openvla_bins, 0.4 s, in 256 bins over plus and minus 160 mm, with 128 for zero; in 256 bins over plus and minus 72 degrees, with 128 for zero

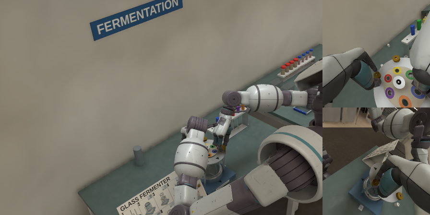R 319 198 1749, 11 83 54, -67 47 -58, 11, tips 21 36 153, 23 81 155, 9 55 92. L 157 206 1772, 11 82 56, 45 46 -76, 13, tips 21 -37 153, 22 -87 154, 8 -54 92. Base. Camera 1378, -12 -82 -55

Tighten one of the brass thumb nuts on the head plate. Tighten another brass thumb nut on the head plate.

129 128 128 136 181 163 0 132 158 115 134 100 115 128 127 125 128 128 128 136 182 164 0 132 96 113 134 159 114 128 128 123 128 128 128
